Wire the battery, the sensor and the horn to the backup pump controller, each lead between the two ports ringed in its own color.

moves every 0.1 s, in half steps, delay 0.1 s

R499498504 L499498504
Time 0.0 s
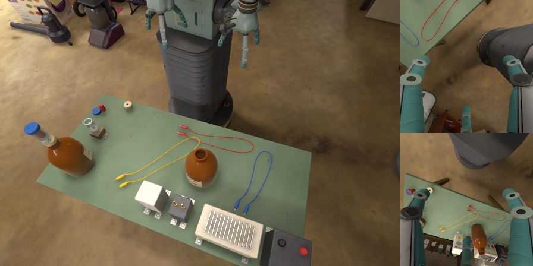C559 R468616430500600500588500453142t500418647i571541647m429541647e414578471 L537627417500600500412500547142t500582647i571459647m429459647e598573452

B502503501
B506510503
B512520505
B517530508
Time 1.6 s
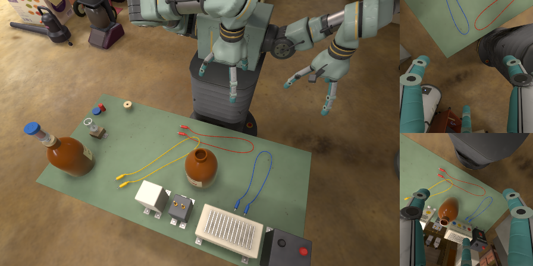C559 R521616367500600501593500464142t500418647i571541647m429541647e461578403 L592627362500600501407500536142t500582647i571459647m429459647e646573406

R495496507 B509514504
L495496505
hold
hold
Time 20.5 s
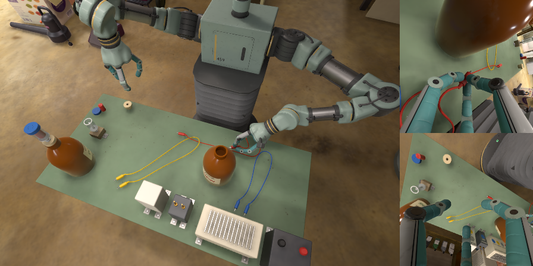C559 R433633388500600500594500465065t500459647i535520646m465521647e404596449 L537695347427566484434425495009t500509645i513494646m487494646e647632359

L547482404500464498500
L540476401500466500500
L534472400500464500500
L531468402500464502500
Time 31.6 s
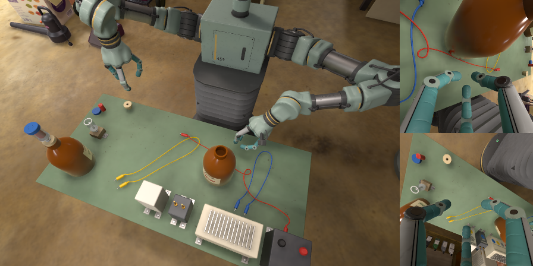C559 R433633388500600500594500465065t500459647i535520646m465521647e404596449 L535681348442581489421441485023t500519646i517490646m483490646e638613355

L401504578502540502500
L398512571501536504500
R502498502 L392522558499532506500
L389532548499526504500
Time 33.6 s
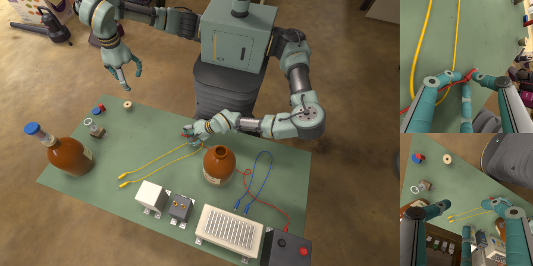C559 R432633388500600500594500465065t500459647i535520646m465521647e404596449 L484705368437575519428434521023t500519646i517490647m483490647e581631337

L503476507i500501500
Lm500501500
L501492504
L502496502
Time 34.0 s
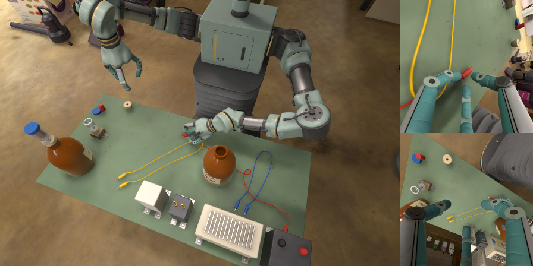C559 R432633388500600500594500465065t500459647i535520646m465521647e404596449 L484701369434572520431431521024t500519646i517490647m483490647e584630337

L502496502
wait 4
L504498503
hold
hold
L489504506500506502500e482502501
L478510511500512502500e469500501
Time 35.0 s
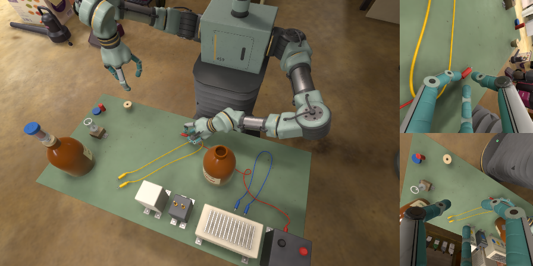C559 R433633388500600500594500465065t500459647i535520646m465521647e404596449 L484701369434572520431431521023t500519646i517490647m483490647e584630337

L474520512
L482522509500506500500
L491524507
L500518502t500496500i496502500m504502500
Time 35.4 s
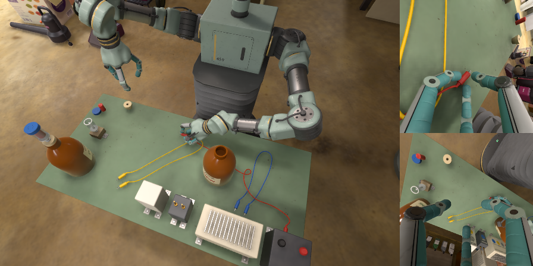C559 R432633388500600500594500465065t500459647i535520646m465521647e404596449 L480706371435572524432431525023t500519646i517490647m483490647e578632337

L504512503m505502500
Lt500495500i496501500m505501500
L504506503t500495500i496500500m505500500
L502506500t500496500i500497500m501497500
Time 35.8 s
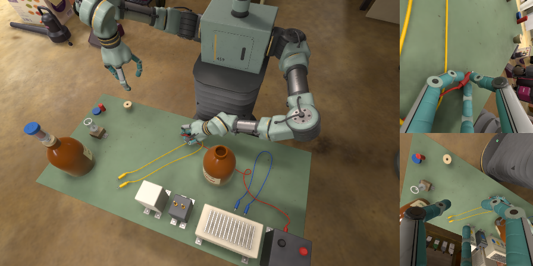C559 R433633388500600500594500465065t500459647i535520646m465521647e404596449 L480707371435572524433430525013t500515646i514495646m487496646e578634337

Lt500499500i499497500m501497500
Lt500497498i495499498m505499498
Li496499499
L504504503
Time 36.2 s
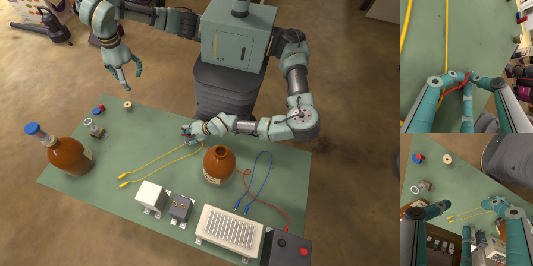C559 R433633388500600500594500465065t500459647i535520646m465521647e404596449 L480707371434572524433430524011t500513646i514496645m487496646e578634337

L504494503t500498499m505499499
L502480502
L502464502
L501456504
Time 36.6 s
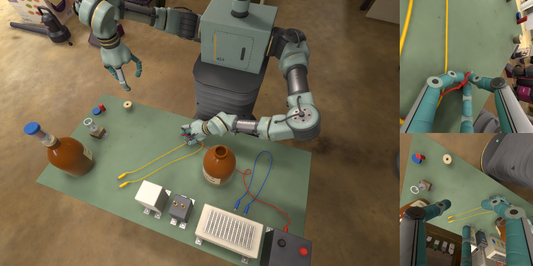C559 R432633388500600500594500465065t500459647i535520646m465521647e404596449 L479704370435572524432431525011t500512645i514494646m487495646e578631337

L503466505
hold
hold
hold
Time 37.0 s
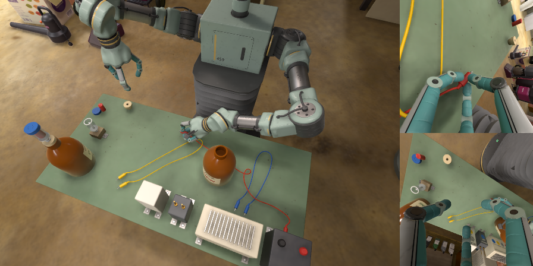C559 R433633388500600500594500465065t500459647i535520646m465521647e404596449 L480700371435572524432431525011t500512645i514494646m487494646e578627338

L526480500498496500500
L551462500496492499500
L577442498494488499500
L590438496494486499500
L599438491494482497500
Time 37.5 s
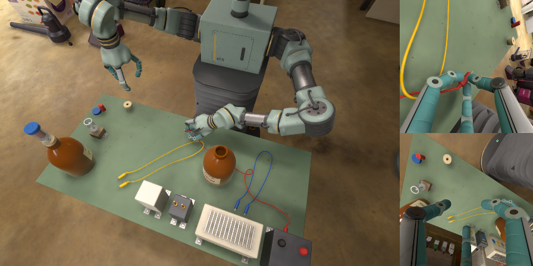C559 R432633388500600500594500465065t500459647i535520646m465521647e404596449 L489694370434573518431432523011t500512645i514494646m488494646e591623338

L601442485494480497500
L603452475494478497500
L604462467496476499500
L604474457498472500500
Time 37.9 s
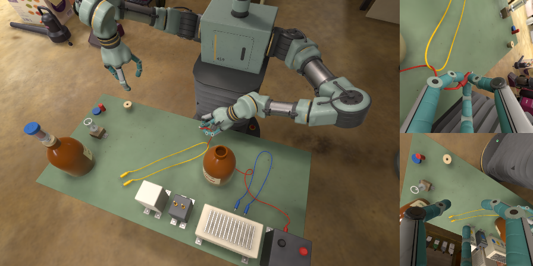C559 R433633388500600500594500465065t500459647i535520646m465521647e404596449 L505685367433574509428433517011t500512645i514494646m488494646e607617340

L603482449500470500500
L600488443502468500500
L596492440502466502500
L593494435502464502500
